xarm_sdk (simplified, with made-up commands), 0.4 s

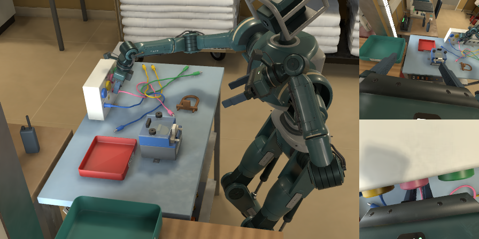R 598 -404 67, 33 -15 -93, -43 -90 0, 14. L 316 252 402, 78 -35 -51, -47 -88 -12, 110. Base. Camera 718 1364 1189, -17 -78 -60, -97 25 -4
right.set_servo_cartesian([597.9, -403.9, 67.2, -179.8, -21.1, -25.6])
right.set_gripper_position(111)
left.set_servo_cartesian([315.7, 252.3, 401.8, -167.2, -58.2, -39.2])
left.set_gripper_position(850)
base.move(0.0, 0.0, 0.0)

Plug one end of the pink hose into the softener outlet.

right.set_servo_cartesian([596.9, -403.7, 68.2, -179.8, -21.1, -25.6])
right.set_gripper_position(205)
left.set_servo_cartesian([315.1, 252.4, 401.9, -167.2, -58.3, -39.2])
